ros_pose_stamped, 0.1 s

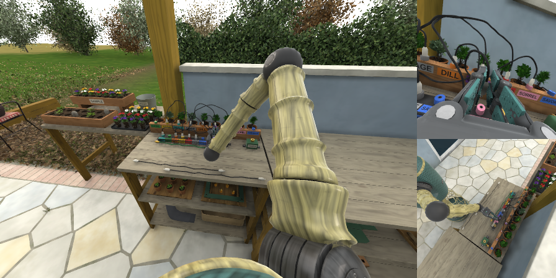R 741 -558 120, 72 -69 0, -69 -72 0, 12. Base. Head -36 35. Camera 123 -53 616, 66 -48 -57, -59 -81 0
pose: {position: {x: 0.7408, y: -0.5577, z: 0.1204}, orientation: {x: 0.658, y: -0.264, z: 0.655, w: 0.262}}
gripper: {position: 0.0120}
base: {forward: 0.0000, left: 0.0000, turn_left: 0.000}
head: {pan: -0.626, tilt: 0.610}

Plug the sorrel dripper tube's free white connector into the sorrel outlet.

pose: {position: {x: 0.7430, y: -0.5610, z: 0.1211}, orientation: {x: 0.656, y: -0.262, z: 0.658, w: 0.261}}
gripper: {position: 0.0004}
